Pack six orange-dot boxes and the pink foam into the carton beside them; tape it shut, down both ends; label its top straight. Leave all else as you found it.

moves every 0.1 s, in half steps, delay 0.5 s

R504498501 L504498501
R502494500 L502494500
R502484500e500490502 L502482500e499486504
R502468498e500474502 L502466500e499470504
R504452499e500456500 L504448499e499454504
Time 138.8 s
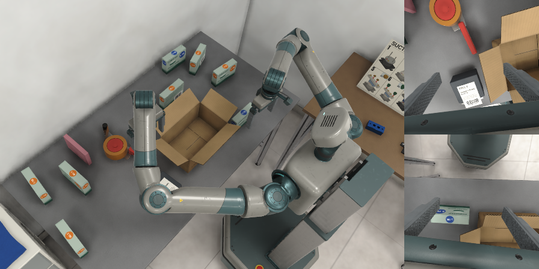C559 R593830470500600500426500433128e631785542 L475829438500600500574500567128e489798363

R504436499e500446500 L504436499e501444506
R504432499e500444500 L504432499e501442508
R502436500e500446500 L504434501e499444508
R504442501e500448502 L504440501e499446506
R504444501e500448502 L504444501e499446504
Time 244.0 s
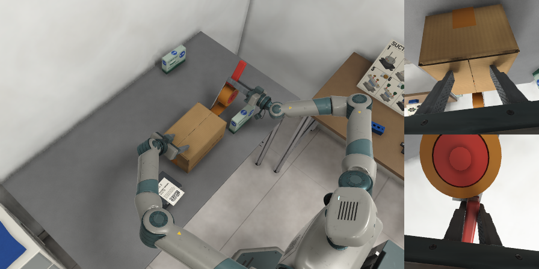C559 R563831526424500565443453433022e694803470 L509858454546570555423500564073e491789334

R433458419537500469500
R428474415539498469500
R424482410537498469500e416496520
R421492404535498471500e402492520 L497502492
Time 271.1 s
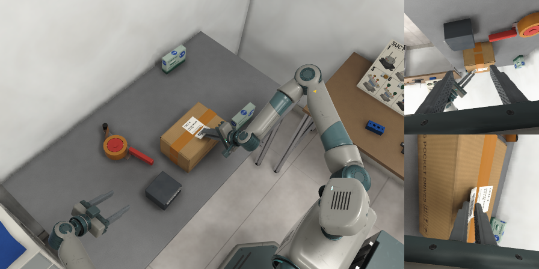C559 R536857466441564550451423541012e634776482 L454833374554553565423500564074e475791266

R472470524467500463500
R470478524467500463508
R470490524467500463500
R471500522467500463508
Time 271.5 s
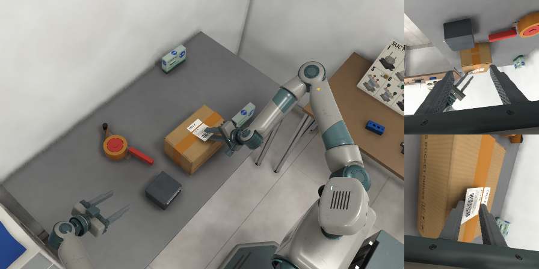C559 R539853463447573544444431546031e635767481 L454832374554553565423500564074e475791266

R472514522467502463500
R474524523467502463509
R475530521467500465500
R475536519468500467500
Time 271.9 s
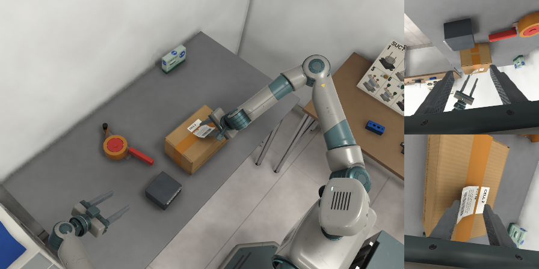C559 R535849467465589530432454557048e630757478 L454832374554553565423500564074e475791267

R482548514475498474500
R491556507
R495548505
R497534506500500500500
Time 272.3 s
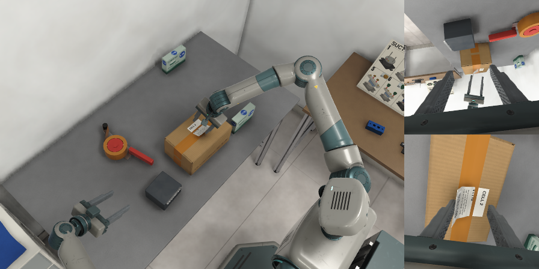C559 R530851471485598514425480563065e619760475 L454833374554553565423500564074e475791266

R499496504e493496495
R504474501500500500465
R504470501
R504474499500500500460
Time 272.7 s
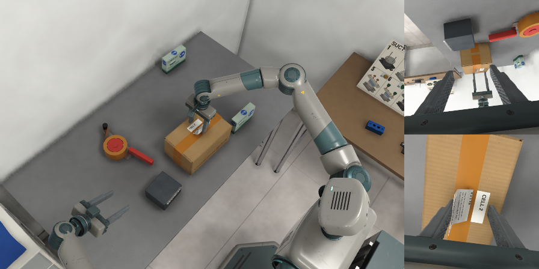C559 R527858473500600500423500564066e610768472 L454832374554553565423500564074e475791266

R504488499502500500470
R502500500
R506526499
R506542499
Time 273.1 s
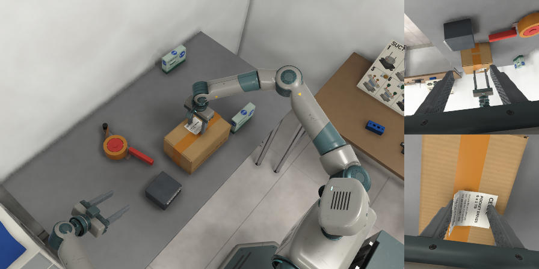C559 R527858474500600500423500564041e609766472 L454833374554553565423500564074e475791266

R504546499
R502538502498500498500
R499514506
R499484506
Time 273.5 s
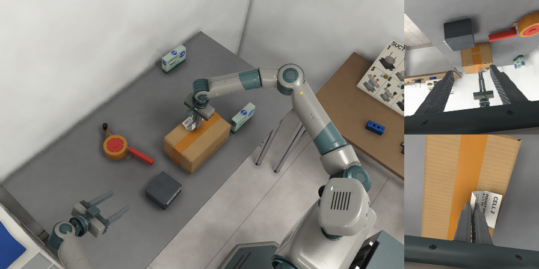C559 R526855474499600501423499564004e610765472 L454832374554553565423500564074e475791266

R499450506
R504404503500500500508
R520390513497494504500
R538404530495488507512
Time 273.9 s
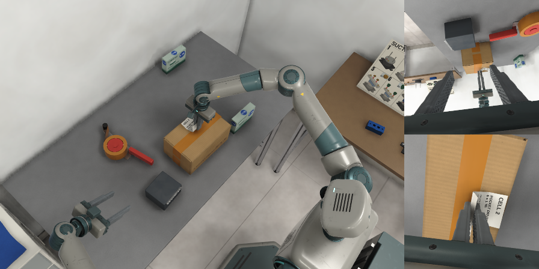C559 R527858473499600501423499564006e610767472 L455832373554553565423500564074e475791267

R556436559490480511500e573488527
R569464583490474515512e590506535
R577480594488470516500e595524538
R583484597487468518512e598532537
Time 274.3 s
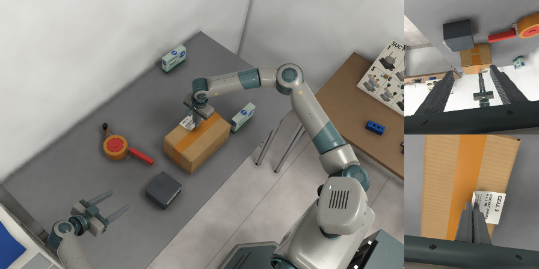C559 R526853474500600500423500564007e610764472 L453833374554553565423500564074e475791267

R585486595487466518500e588538531
R587484596487466520511e581536526
R587486596487466520500e570538520
R585486597487466520512e557536514
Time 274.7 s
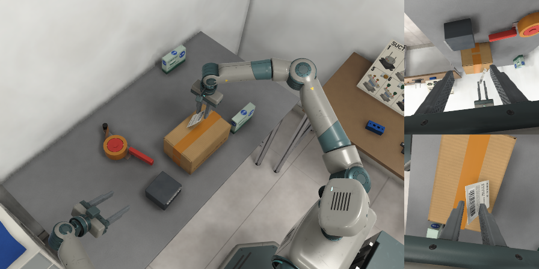C559 R533840481495600497418498557031e621760476 L454832374554553565423500564074e475791266

R587488596487466518500
R582486591489468517500
R561488564492478513500
hold
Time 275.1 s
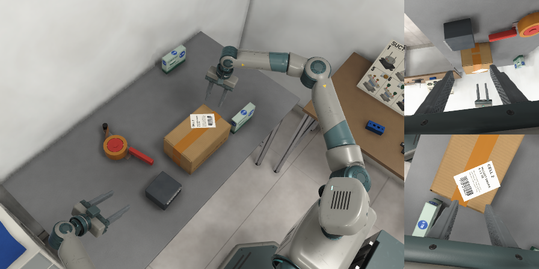C559 R547837499485598486408492539054e641766482 L454832374554553565423500564074e475791266

R513496510
R504498501500498500500
hold
hold
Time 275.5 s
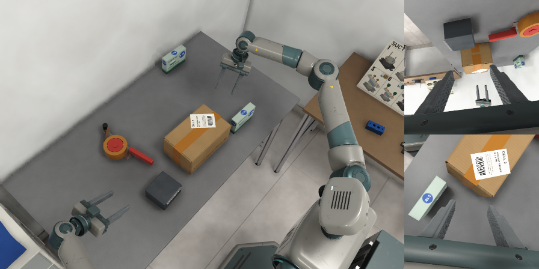C559 R560836514479595476404484523066e647771484 L454832374554553565423500564074e475791266

hold
B502498501
B510493505
B520486510
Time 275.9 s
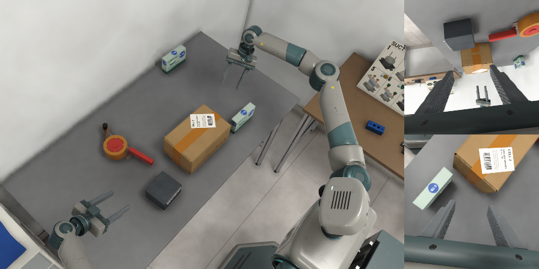C559 R563835517477594474404482520066e648772484 L454832374554553565423500564074e475791266

B531479515
B539473519
B546468523
B549466525
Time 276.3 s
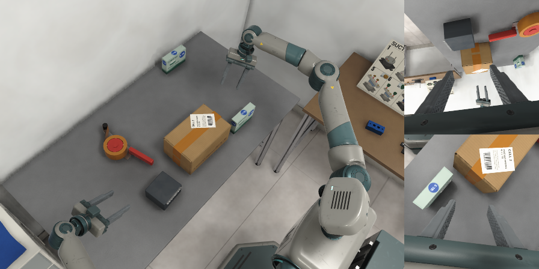C559 R562834518477594474404482519066e646772486 L454832374554553566423500564074e475791267

B550465525
B548467524
B544470522
B538474519
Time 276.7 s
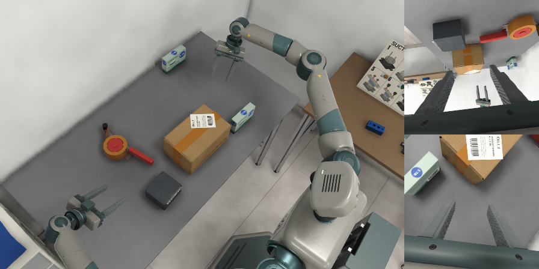C559 R546836532479594472403483514066e632772504 L445833383550553568420500559074e473791278

B529480515
B519487510
hold
hold
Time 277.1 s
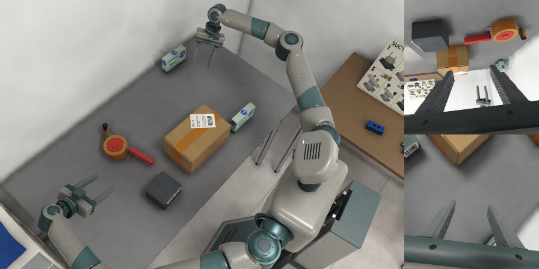C559 R525836549481594471402483507066e613772527 L435833394545554571416500554074e469791289

hold
hold
hold
hold
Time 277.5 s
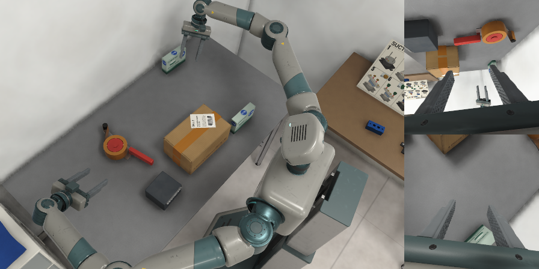C559 R515836557482594470402483504066e604771536 L430833398543554573414500551074e468790294

hold
hold
hold
hold
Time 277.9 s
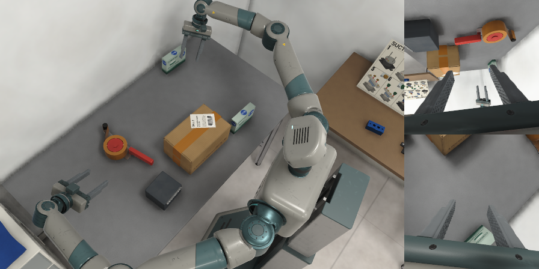C559 R515835555482594471402482504066e604771536 L430832396543553573414500551074e468791294

hold
hold
hold
hold
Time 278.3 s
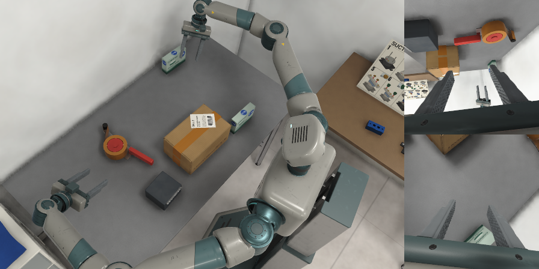C559 R515835556482594470402482504066e604772536 L430832397543553573414500551074e468791294

R505502480489508494497
R505508464478518487495
R507512451468526481500
R506514446467528479500
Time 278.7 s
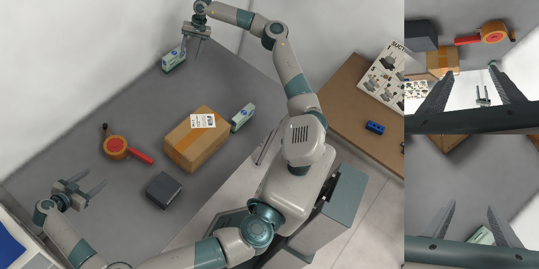C559 R515835556482594470402482504066e604772536 L430833397543553573414500551074e468791294

R508512445465528479500
R508512443465528479495
R506512442465528479500
R506512442465528477500
R504512444465528477500
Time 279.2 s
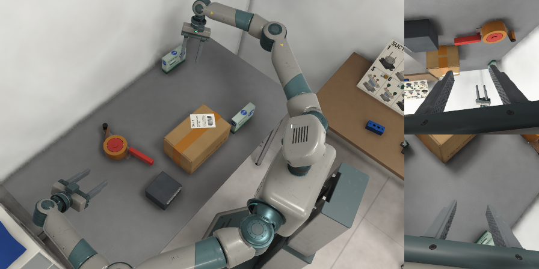C559 R516836552485592463401489513061e602773536 L430832397543553573414500551074e468791294

R504510444465528479495
R504510446465528479500
R506510446463528478500
R506510446463528478500
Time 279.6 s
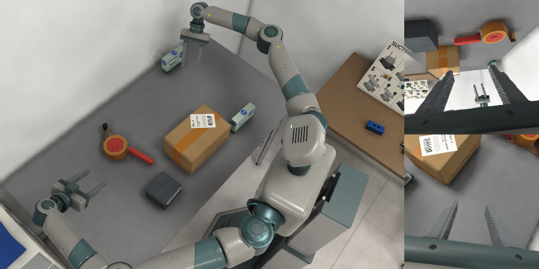C559 R516839543488585448404504529056e599777535 L430832397543553573414500551074e468791294

R504510446463530478495
R502508446465530479500e512528504
R504508446465528479500
R504508448465528479500
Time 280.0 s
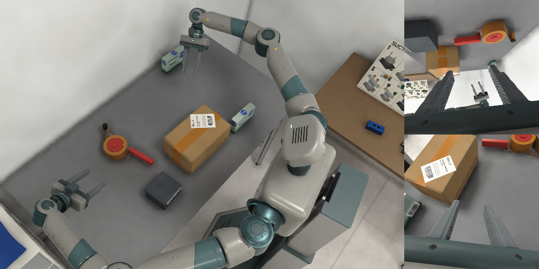C559 R517841534489575435412523541051e598782535 L430832397543553573414500551074e468791294

R504510448465528479496
R501510450465530479500
R501508450465530479497
R499508449465530479500
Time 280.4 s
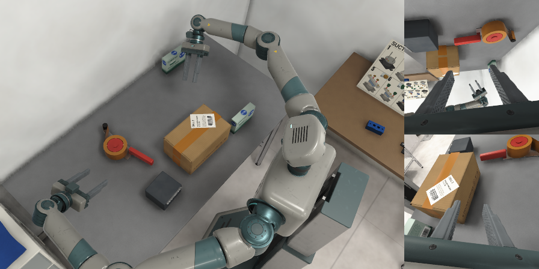C559 R517843526486562423423542548046e600787536 L430832397543553573414500551074e468791294

R499510451463528478500
R499510453463528478500
R498512455465528479495
R498514457465530479500
